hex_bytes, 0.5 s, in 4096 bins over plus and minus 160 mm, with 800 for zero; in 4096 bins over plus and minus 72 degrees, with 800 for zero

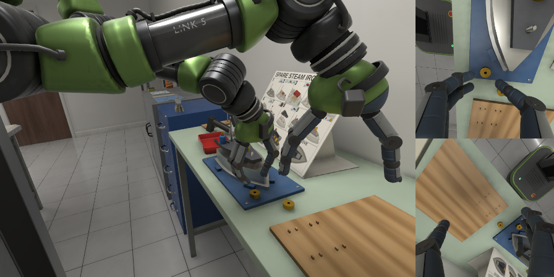R 178 171 297, 0 100 0, -94 0 34, 126, tips 0 -73 145, 12 71 147, -12 72 147. L 90 268 462, 0 100 1, 93 0 37, 36, tips 0 27 145, 12 -26 146, -12 -26 147. Base. Camera 344, -3 35 94, 100 8 0

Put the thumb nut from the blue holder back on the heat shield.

7EF8047FF80080080000080080080080080080080080080080C80B8197FD7FC80BB70800800800800800800800800800800800800
